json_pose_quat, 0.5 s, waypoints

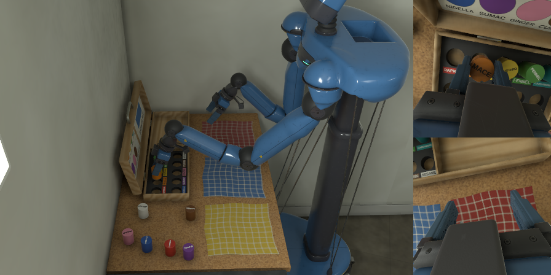R 436 -251 959, 57 0 -82, 0 -100 0, 94. L 676 81 913, 37 0 -93, 0 -100 0, 39. Base. Camera 513 1513 2154, -3 -80 -60, -100 3 1
{"right": {"position": [0.436, -0.251, 0.959], "rotation": [0.001, -0.954, -0.001, -0.298], "gripper": 0.094}, "left": {"position": [0.676, 0.081, 0.913], "rotation": [0.000, -0.982, 0.001, -0.191], "gripper": 0.039}, "base": [0.000, 0.000, 0.000]}

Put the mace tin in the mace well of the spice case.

{"left": {"position": [0.676, 0.081, 0.894], "rotation": [-0.001, -0.981, 0.001, -0.192], "gripper": 0.035}}
